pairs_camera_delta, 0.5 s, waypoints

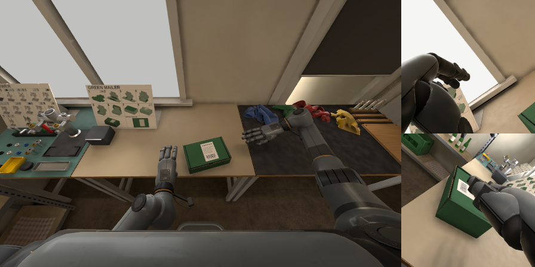R 322 50 732, -23 61 76, -97 -6 -24, 29, tips 58 103 74, 33 143 97, 6 153 102, -22 144 97. L -118 123 587, -6 -6 100, 5 100 7, 96, tips 17 13 122, 29 -106 124, 6 -107 125, -18 -107 121. Base. Head 0 52. Camera 1547, 0 -62 -79

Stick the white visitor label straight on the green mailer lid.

done
